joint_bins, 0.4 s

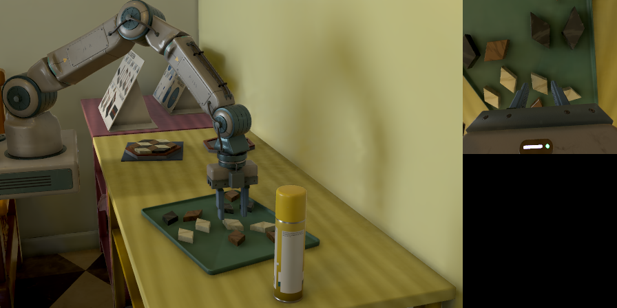R joints 26 55 -24 81 26 49 30, 517 -396 42, 1 0 -100, 100 4 1, 45. Torso joints 523. Base. Camera 182 -1650 592, 24 92 -30, 97 -26 0

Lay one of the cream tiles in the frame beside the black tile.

129 131 129 128 129 125 127 105 128 128 128 128
